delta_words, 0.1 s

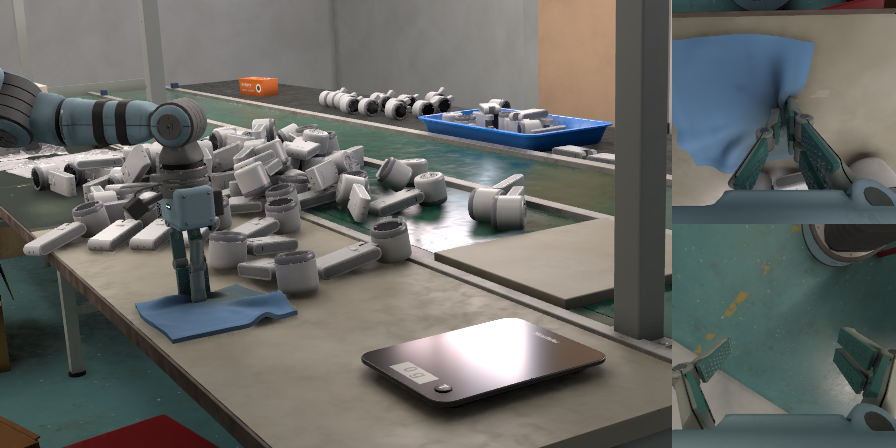R -345 315 506, 0 100 0, 29 0 96, 120. L -217 393 1335, 1 100 0, -46 0 89, 6. Camera 1163, -1 23 97, 100 6 0

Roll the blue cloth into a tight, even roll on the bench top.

R right 1 away 1 open 1 L down 3 away 1 tipaway 0 open 1
